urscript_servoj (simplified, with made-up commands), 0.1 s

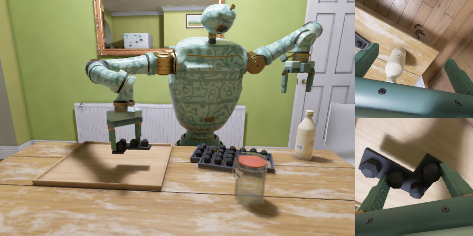R joints 90 77 -79 106 -128 101 -31, 494 -425 757, 0 -1 -100, 48 -88 1, 83. L joints 3 120 25 133 143 -90 77, 404 304 916, 0 0 -100, 0 100 0, 110. Torso joints 152. Base. Camera 1243 -393 1040, -95 19 -25, 20 98 0
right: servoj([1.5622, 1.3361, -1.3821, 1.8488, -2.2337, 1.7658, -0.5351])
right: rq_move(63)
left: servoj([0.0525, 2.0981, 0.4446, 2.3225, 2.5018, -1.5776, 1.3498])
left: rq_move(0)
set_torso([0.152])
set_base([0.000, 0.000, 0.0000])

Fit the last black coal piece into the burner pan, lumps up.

right: servoj([1.5827, 1.2488, -1.3979, 1.9062, -2.2605, 1.7911, -0.7009])
right: rq_move(86)
left: servoj([0.0516, 2.0975, 0.4445, 2.3220, 2.5009, -1.5771, 1.3490])
set_base([0.000, 0.000, -0.0003])
